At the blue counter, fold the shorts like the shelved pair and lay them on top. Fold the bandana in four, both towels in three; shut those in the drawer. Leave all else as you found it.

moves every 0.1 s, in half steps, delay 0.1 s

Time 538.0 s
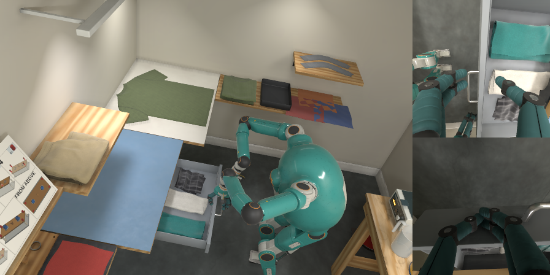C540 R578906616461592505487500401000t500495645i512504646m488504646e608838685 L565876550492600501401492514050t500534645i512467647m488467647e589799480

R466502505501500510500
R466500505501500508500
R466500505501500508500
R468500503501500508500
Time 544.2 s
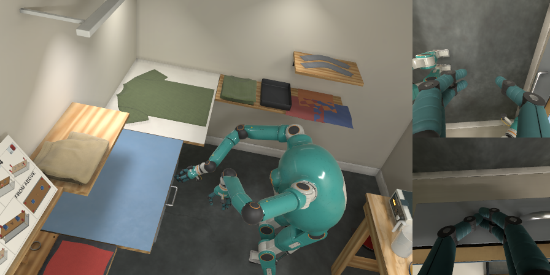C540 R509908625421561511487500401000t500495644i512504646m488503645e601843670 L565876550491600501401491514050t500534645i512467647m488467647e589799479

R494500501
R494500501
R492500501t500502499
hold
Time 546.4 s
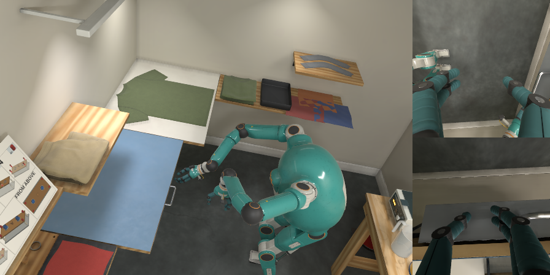C540 R513907627421561510487500401060t500460653i512536654m488539654e603843673 L565876550491600501401491514085t500552646i512449647m488450648e589799479

R541496506t500483494i500519494m500516495 Lt500513500m500489500
R541492506500500498500i500511496 Li500490499m500492499
R541490504499500494500 Lt500504499
R539490506499500492500t500499499e508482523 Lt500502500
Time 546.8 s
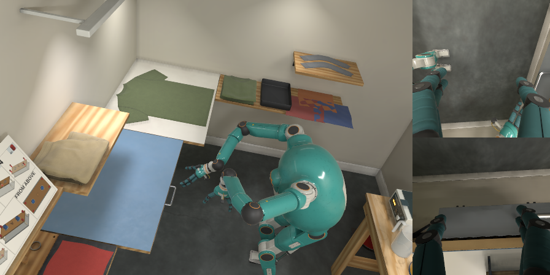C540 R523906628422562511486500401126t500424646i512573647m488573647e606842681 L565876550491600501401491514126t500573646i512428647m488428647e589799479

R539488506499500490500t500501500e505478521 Li500499500m500499500
R539486504499500490500
R539486506499500492500
R539484506499500492500
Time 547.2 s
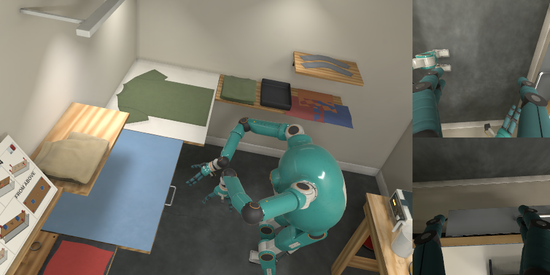C540 R531904629426567510486500401126t500425645i512574647m488573647e607839684 L565876550491600501401491514126t500575646i512426646m488426646e589799479

R539484506499502490500
R537484505499500490500
R537484505499500490500
R539484504499500492500
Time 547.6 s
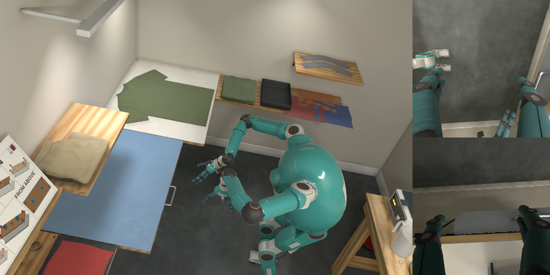C540 R540900630431572509486499401126t500425645i512574647m488574647e610836689 L565876550491600501401491514126t500575646i512426646m488426647e589799479

R539484504499500490500
R537482505498500488500
R535478505500500488500e504472514
R537480503500500488500e504472512
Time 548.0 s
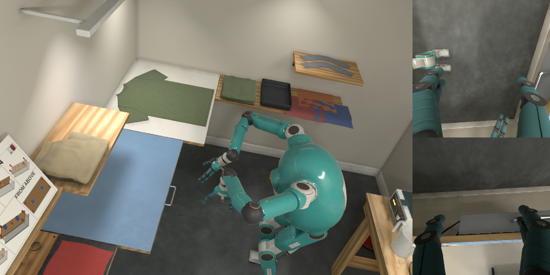C540 R548896631436577508486499401126t500425645i512574647m488574647e612832693 L565876550491600501401491514126t500575646i512426646m488426647e589799479

R537480503498500488500
R537480503498500488500
R537480505498500488500
R535478503498500488500
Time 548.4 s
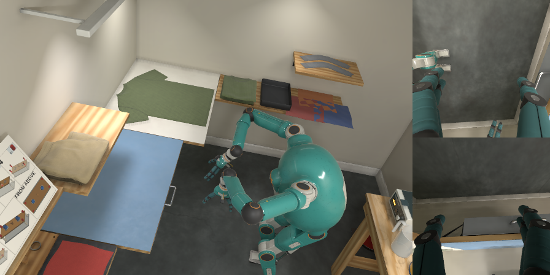C540 R557892632443582508486500401126t500425645i512574647m488574647e613827696 L565876550491600501401491514126t500575646i512426646m488426647e589799479

R535478503498500488500
R535480503498500488500
R529484504499500490500
R520488501499500492500
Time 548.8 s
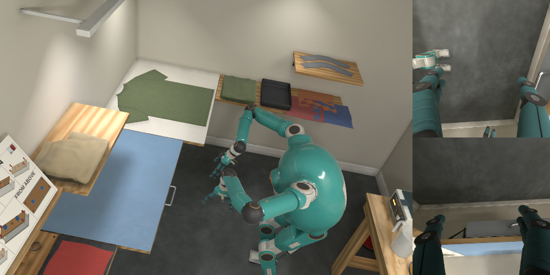C540 R565888632450587506486499401126t500425645i512574647m488574647e615823698 L565876550491600501401491514126t500575646i512426646m488426647e589799479

R510494500
hold
hold
hold
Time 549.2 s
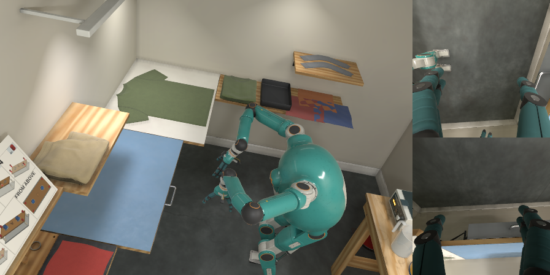C540 R568886633453588506486499401126t500425645i512574647m488574647e616821699 L565876550491600501401491514126t500575646i512426646m488426647e589799479

hold
hold
hold
hold
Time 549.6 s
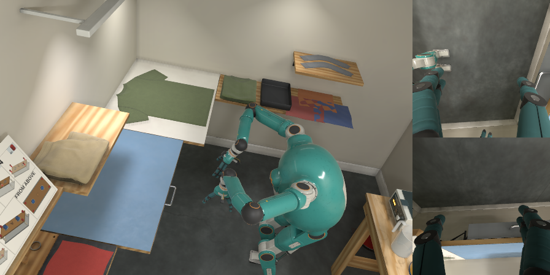C540 R568886633453588506486499401126t500425645i512574647m488574647e616821699 L565876550491600501401491514126t500575646i512426646m488426647e589799479

hold
hold
hold
hold
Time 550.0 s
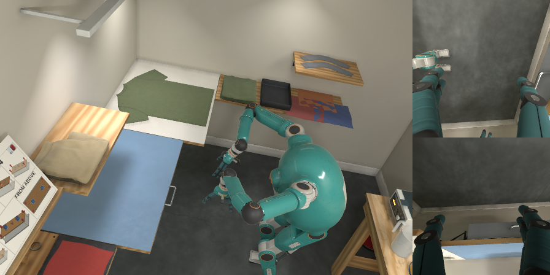C540 R568886633453588506486499401126t500425645i512574647m488574647e616821699 L565876550491600501401491514126t500575646i512426646m488426647e589799479

done
